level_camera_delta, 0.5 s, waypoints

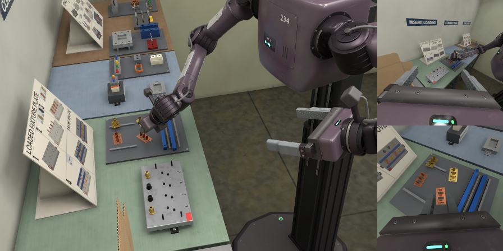R -220 930 1234, -47 73 49, 73 0 69, 28. L 163 533 678, -74 29 61, 63 -3 78, 110. Base. Camera 991, -4 60 80, 100 7 0

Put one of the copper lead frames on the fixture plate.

R484542518501503501500 L500500500500500500500
